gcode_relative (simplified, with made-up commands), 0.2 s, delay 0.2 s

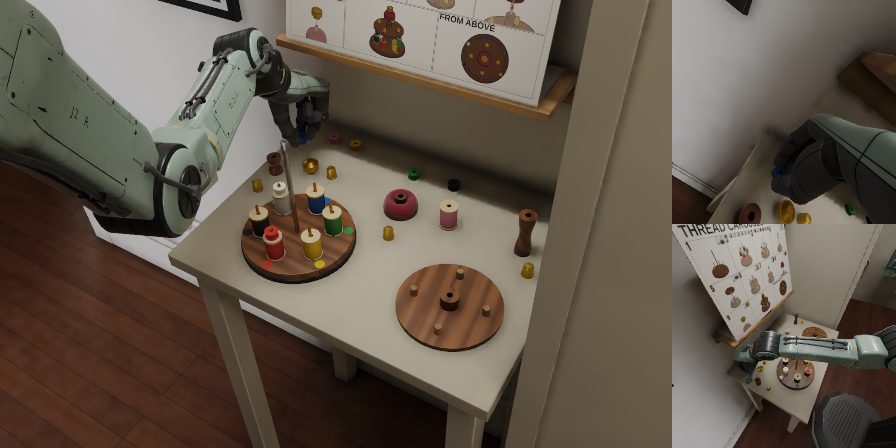R 624 366 51, 0 0 -100, 98 22 0, 11, tips 20 41 149, 31 72 150, 9 71 150, -13 50 68. Camera 41 -454 800, 44 56 -70, 74 -67 -8

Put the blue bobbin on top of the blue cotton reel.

G91 G1 X-12.5 Y-21.4 Z9.7 A0.3 B0.0 C8.1 S0.0
